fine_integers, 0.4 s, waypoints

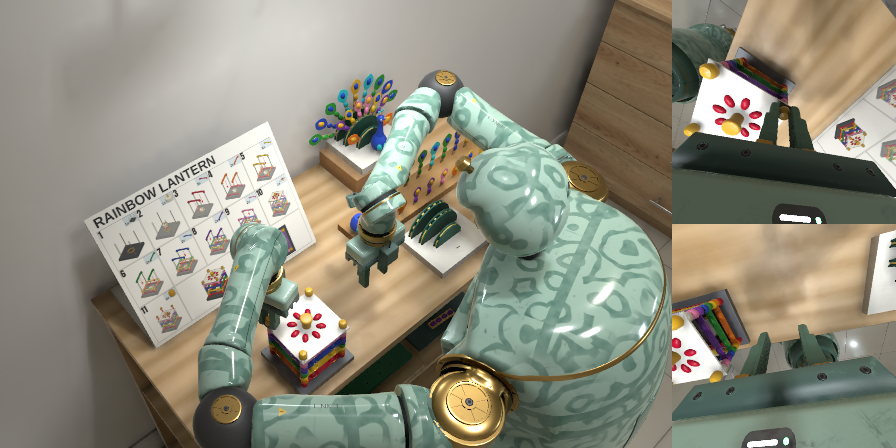R 383 -35 131, 0 0 -100, -30 -96 0, 40. L 496 158 137, -1 0 -100, 100 5 -1, 15. Base. Camera 55 659 1166, 33 -56 -76, -86 -51 0
38282,-3542,13138,-31034,4691,-16,4000,49579,15821,13651,-21602,-22712,12,1483,0,0,0

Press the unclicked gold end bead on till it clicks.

38269,-3550,13125,-31028,4675,-9,4000,49547,15860,13607,-21789,-22573,39,0,14,-34,-9
